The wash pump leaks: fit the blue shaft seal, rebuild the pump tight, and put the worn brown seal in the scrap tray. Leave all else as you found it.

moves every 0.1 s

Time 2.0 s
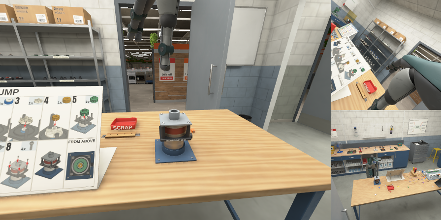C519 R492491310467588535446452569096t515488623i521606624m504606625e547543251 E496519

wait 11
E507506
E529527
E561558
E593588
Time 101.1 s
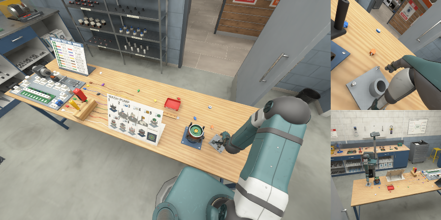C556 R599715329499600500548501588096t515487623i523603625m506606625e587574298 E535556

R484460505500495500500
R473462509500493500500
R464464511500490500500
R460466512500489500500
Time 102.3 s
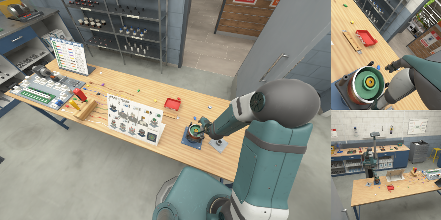C556 R557686339500600500507500600096t515487623i523603625m506606625e556549287 E535556

R483503502500496500500
hold
hold
hold
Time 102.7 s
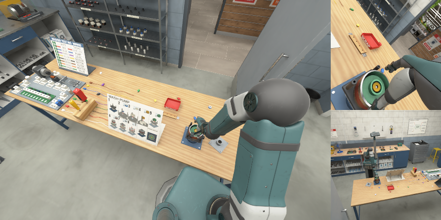C556 R552687339500600500503500600096t515487623i523603625m506606625e554549288 E535556

R499507500
R499514500500500500500
R499518500
R500517499
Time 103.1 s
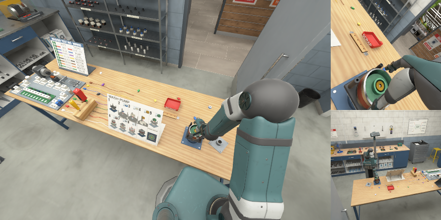C556 R552692339500600500503500600096t515487623i523603625m506606625e554553292 E535556

R500510499
hold
Ri500504499
hold
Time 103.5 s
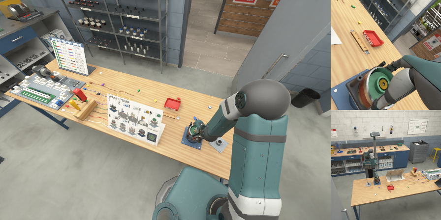C556 R552694339500600500503500600096t515487623i523604625m506606625e554555294 E535556

Rt500507502i500497500m500495500
Ri500494501
R500500500i500492501m500495500
Rt500499500i500499500m500495500
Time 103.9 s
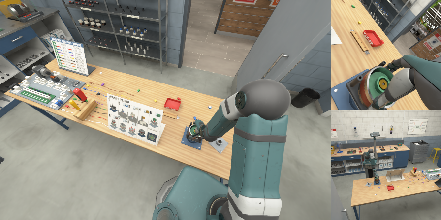C556 R552694339500600500503500600095t515491624i524600625m506601625e554555294 E535556

Rt500499500m500495500
Rt500502501i500498501m500499500
Rt500515503i500491501m500495500
Rt501528504i500485502m500489500
Rt501536503i499482502m500484500
hold
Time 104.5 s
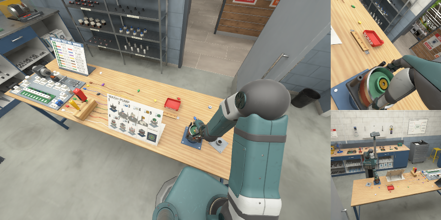C556 R552695339500600500503500600090t515495625i524599625m506599625e554555294 E535556

Rt501534502i498481502m500483500
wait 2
R500494500
R500487500
R500483500
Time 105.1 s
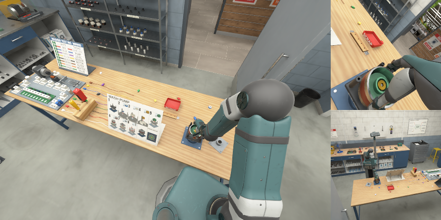C556 R552693339500600500503500600089t515495625i524599625m506599625e554553292 E535556

R500482499
R500480500
R500477500
R497472501500499500500
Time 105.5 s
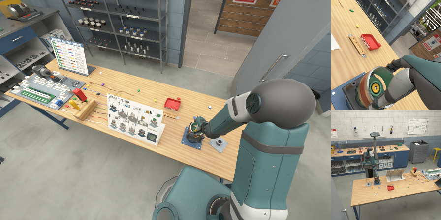C556 R552684339500600500503500600089t515495625i524599625m506599625e554547285 E535556

R493470503500498500500t500532502
R483478509500496500500
R473490514500493500500
R463502519500491500500
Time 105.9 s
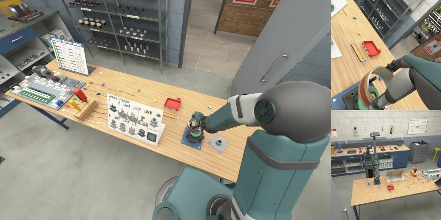C556 R545675342500600500497500600089t515495625i524599625m506599625e551542278 E535556

R456509523500490500500
R455519522500490500500
R459528519500491500500
R468539515500494500500
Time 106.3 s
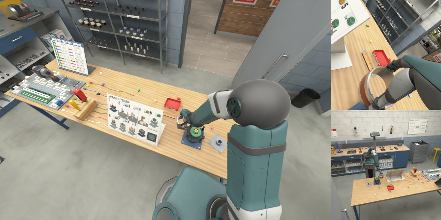C556 R528682351501600499483501599089t515495625i524599625m506599625e543550288 E535556

R476546511500496501500
R483551507501497501500
R488551505501498500500
R493546502
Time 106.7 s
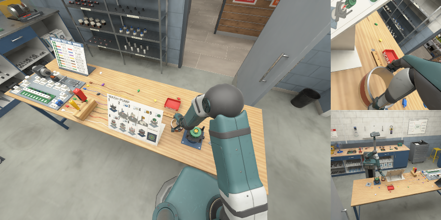C556 R521703355500600499478501598089t515495625i524599625m506599625e537566301 E535556

R497538500
R499526500501500500500
R500516500
R500507499500500500500
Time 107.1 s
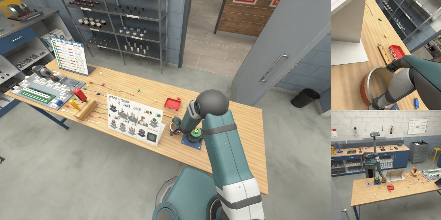C556 R520715355500600499477501597089t515495625i524599625m506599625e535577307 E535556

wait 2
Rt501524502i499485502m500487500
Rt500508501i500495501m500495500
Rt500499500i500501500m500501500
Rt500497499i500503500m500503500
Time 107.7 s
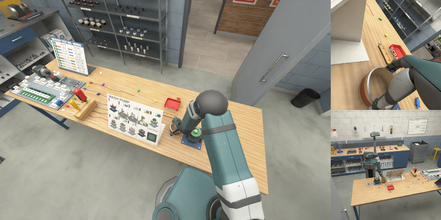C556 R520716355500600499478501597093t515492624i524600625m506600625e535577307 E535556

Rt500498499m500506500
Rt500497499i499505499m500507500
Rt500496499m500504500
Ri500503499
hold
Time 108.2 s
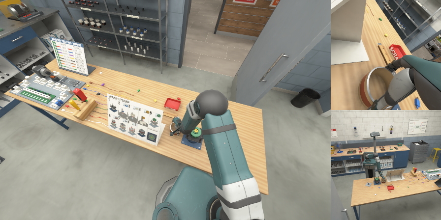C556 R520716355500600499478501597096t515488623i524606624m506607625e535577307 E535556

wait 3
R500499500
R500493500
R500486500
R501475499
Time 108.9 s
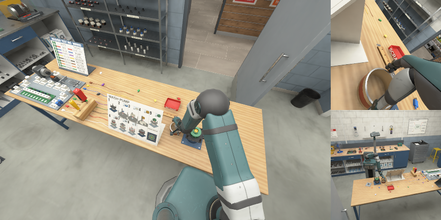C556 R520713355500600499478501597096t515488623i524606624m506607625e535575306 E535556

R503465498
R509458496500502500500
R515456493500503500500
R523459489500505500500
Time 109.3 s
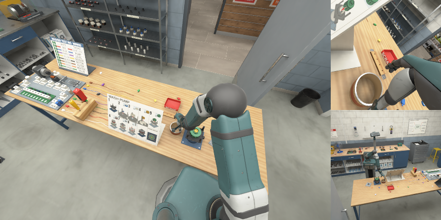C556 R523696354500600500480500598096t515488623i524606624m506607625e539561297 E535556

R530465485500506500500
R537474482500508500500
R542482480499509500500
R543488480499510500500
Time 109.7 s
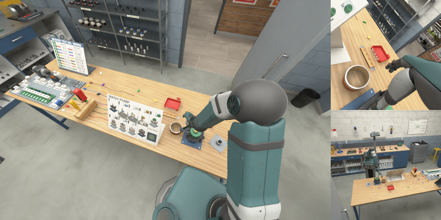C556 R537684346500600500491500600096t515488623i524606624m506607625e547549288 E535556

R541492481500509500500
R533495485500508499500
R524496489500506499500
R514498495
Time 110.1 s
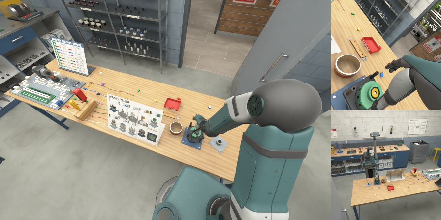C556 R550682340500600500502500600096t515488623i524606624m506607625e553545283 E535556

hold
hold
hold
R501500499
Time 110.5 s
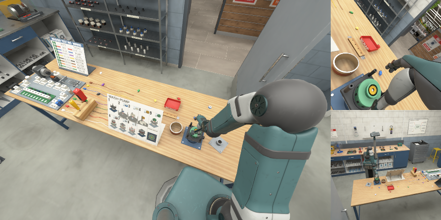C556 R552681340500600500503500600096t515488623i524606624m506607625e554545283 E535556

hold
R500502500t500505501i500491501m500495500
R500505500
R500507500t500507501i500492501m500495500
